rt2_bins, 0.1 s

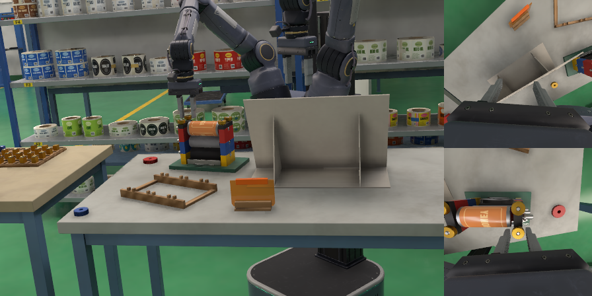R 485 -112 179, -1 0 -100, 55 -83 0, 32. L 427 373 323, 0 0 -100, -1 -100 0, 66. Base. Camera 1567 1494 565, -58 -77 -26, -78 62 -8

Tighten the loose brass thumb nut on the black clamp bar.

0 128 128 128 128 128 170 180 128 128 128 128 128 128 101 128 128 128
